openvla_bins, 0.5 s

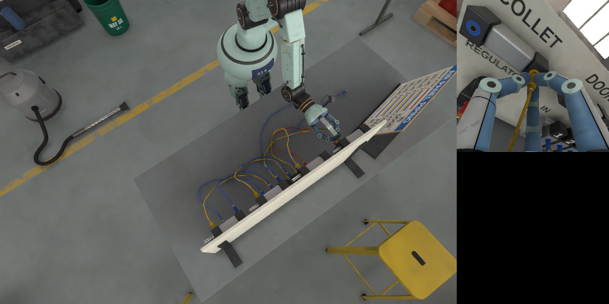R 420 -63 1056, 60 76 -24, -79 52 -31, 6, tips 0 -11 146, 8 5 145, -10 7 146. Base. Camera 2083, -8 -36 -93

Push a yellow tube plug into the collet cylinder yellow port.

131 132 126 128 128 128 44 128 131 125 124 126 123 132 126 123 128 128 128
